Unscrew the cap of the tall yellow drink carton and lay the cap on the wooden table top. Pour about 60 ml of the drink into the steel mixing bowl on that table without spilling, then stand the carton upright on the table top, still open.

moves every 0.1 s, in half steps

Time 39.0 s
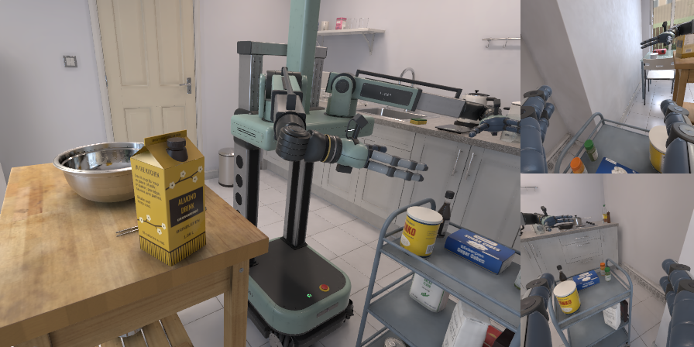C521 R577550410598514513513502401126t500425646i512574647m488574647e518538427 L694548490454510412415523547126t500575645i512426647m488426647e699538553

R500498500 L500498500
R496488500498500499500 L490498498
R491474501496502500500 L475500493502498501500
R480444501489504502500 L446500484503498503500
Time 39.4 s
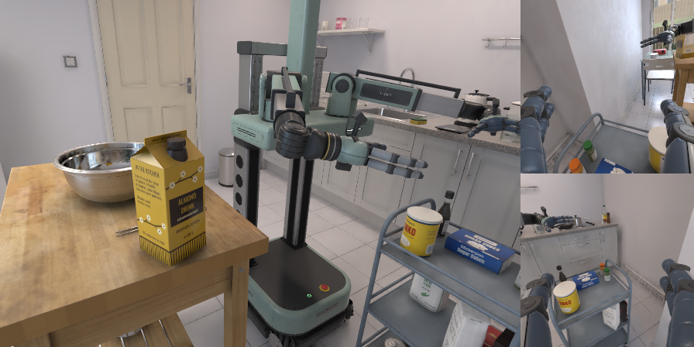C521 R576548410598515512512501401126t500425646i512574647m488574647e517537427 L692548489455511412414522547126t500575645i512426647m488426647e698538552

R470414501482506504500 L414502474507496505500
R455390500475508503500 L386502468509496505500
R442378502473510505500 L368504463509496505500
R422384503474514505500 L364504459509496505500
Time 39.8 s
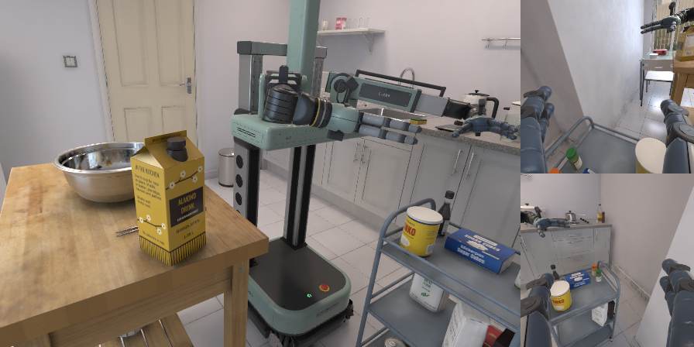C521 R569531410598519505508488401126t500425646i512574647m488574647e512522431 L674549484456513411413518546126t500575645i512426647m488426647e681537550

R402400504476518506500 L363504455511498506500
R383424503482522508500 L369506444511500504500
R371448503486526508500 L379510429511502504500
R363470502493526508500 L386514417509504504500
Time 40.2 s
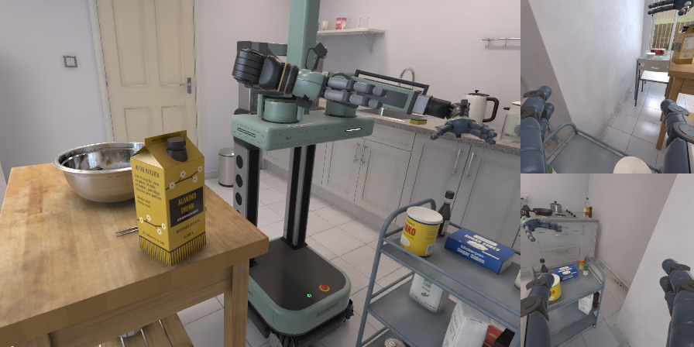C521 R550519410597523491496478403126t500425646i512574647m488574647e498509439 L653550474456518412412513546126t500575645i512426647m488426647e662536544

R360486503495528509500 L391514410509506504500
R358494502497528507500 L388514411507508503500
R358498502499528508500 L384512416507510503500
R358500502501526509500 L380510423506510502500
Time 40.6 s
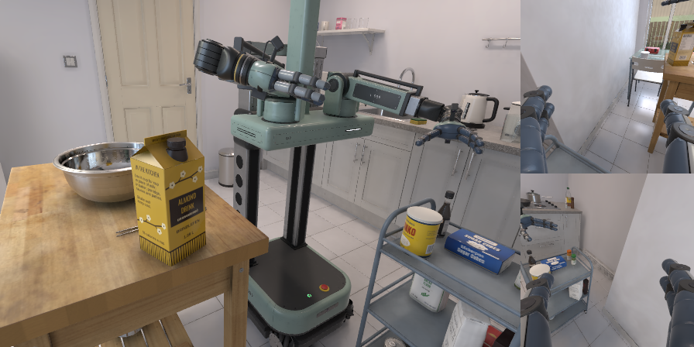C521 R526518410593527475482476405126t500425646i512574647m488574647e481506447 L634553460452521415414509551126t500575645i512426647m488426647e649536532

R358498502501526509500 L377508430506510502500
R358498502501526509500 L374506438506510502500
R356498501502526507500 L370506442506512502500
R356500501504524508500 L368504448504512501500
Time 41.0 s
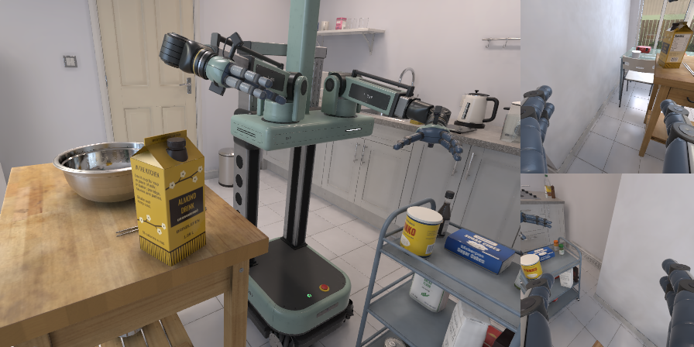C521 R505518410588531464471475408126t500425646i512574647m488574647e465503453 L616554450447523418417507555126t500575645i512426647m488426647e635536522

R358500502504524508500 L366504454504512501500
R358500502505522508500 L363502461504510501500
R359500500504522506500 L363502468504510501500
R359500500504520506500 L361500473502510501500
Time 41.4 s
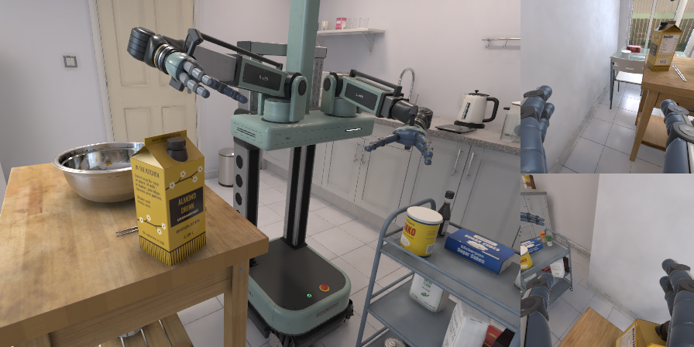C521 R478518410581536452459476412126t500425646i512574647m488574647e448501457 L590555443442524423421505561126t500575645i512426647m488426647e620536514

R359500500506520507500 L360500479502510501500
R359504500507518505500 L360498486502510501500
R361510501507518503500 L360498492502510501500
R365528501511516500500 L358498498502510501500
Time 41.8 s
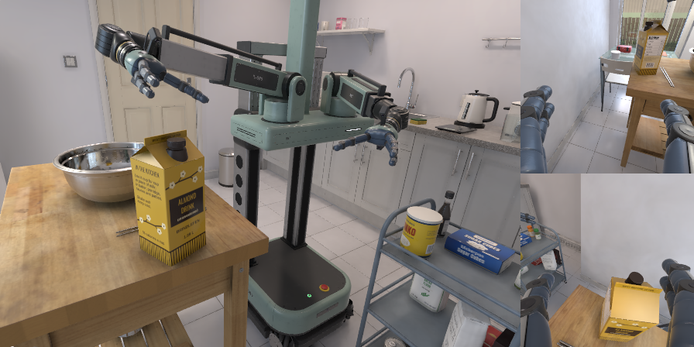C521 R455520410574539446450479416126t500425646i512574647m488574647e430500459 L566555440437525426425504566126t500575645i512426647m488426647e604536510

R373550501511514498500 L358498502501510503500
R389576501515512493500 L358496508501508503500
R406598501517510489500 L359496511501508503500
R425614500518508486500 L359496507501508503500
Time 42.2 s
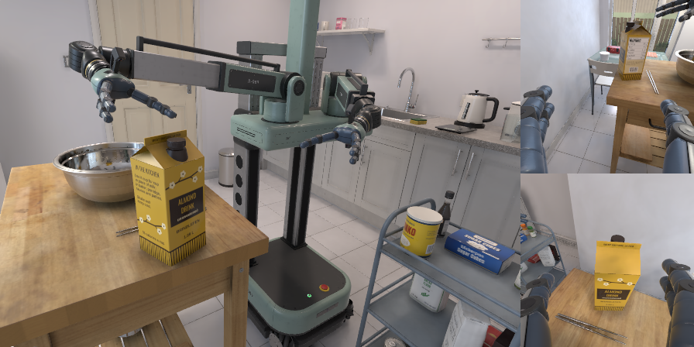C521 R436533410573541445444488418126t500425646i512574647m488574647e413508460 L543555442434525429428503569126t500575645i512426647m488426647e587536509

R442620500516506485500 L360498497
R460606500514504486500 L361500484499504502500
R474580501510502491500 L363502472499504504500
R487548501507502494500 L365504466
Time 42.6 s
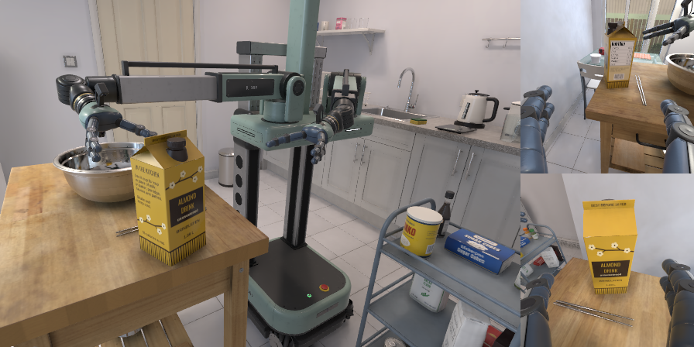C521 R429549410575539446442499419126t500425646i512574647m488574647e404524458 L519555439432524431429502571126t500575645i512426647m488426647e570536506

R496522500 L372504465500502504500
L392504470500500504500
L419500478
L450500485
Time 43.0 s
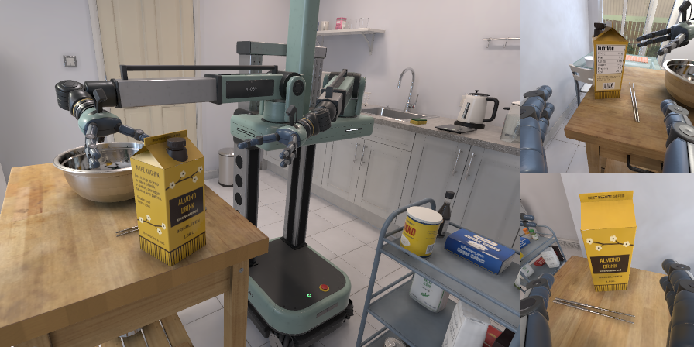C521 R428551410575539446441500419126t500425646i512574647m488574647e403527458 L502556434431523431430500571126t500575645i512426647m488426647e555538499

hold
hold
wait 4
R504496500 L504496500
hold
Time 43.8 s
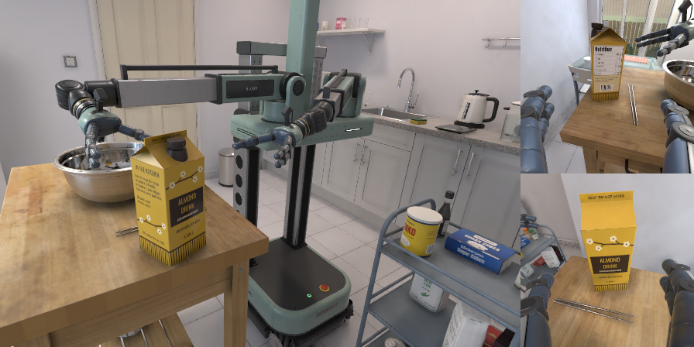C521 R428551410575539446441500419126t500425646i512574647m488574647e403527458 L500556433431523431430500571126t500575645i512426647m488426647e552538498

hold
R504496501
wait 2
R504496500t500501500i500499500m500499500
R512496492t500505500i500495500m500495500
R526494482
